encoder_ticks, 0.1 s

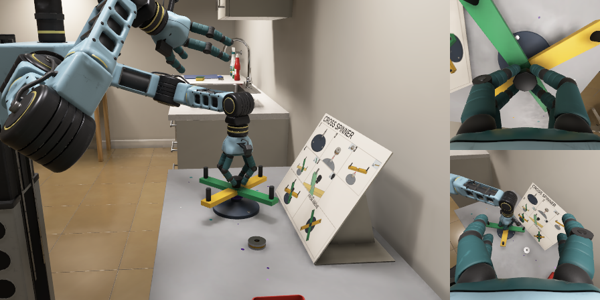R joints 56 72 -10 143 -90 74 -75, 405 -159 455, 70 52 -50, 69 -69 24, 112, tips 19 -66 131, 19 66 131, -19 66 131, -19 -66 131. L joints 70 10 -78 70 69 -91 68, 517 10 95, 0 1 -100, -99 -17 0, 14, tips 19 15 129, 19 -15 130, -19 -17 130, -19 17 130. Torso joints 718. Base. Camera 321 -1037 502, 15 95 -29, 99 -15 1
2682,2864,1929,3670,1029,2892,1195,112,19,-66,131,19,66,131,-19,66,131,-19,-66,131,2850,2157,1163,2843,2832,1008,2818,14,19,15,129,19,-15,130,-19,-17,130,-19,17,130,718,0,0,2048

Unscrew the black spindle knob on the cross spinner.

2687,2861,1926,3670,1029,2895,1197,112,19,-66,131,19,66,131,-19,66,131,-19,-66,131,2832,2157,1190,2849,2807,992,3195,0,18,1,123,19,11,116,-19,11,116,-19,-11,116,717,0,0,2048
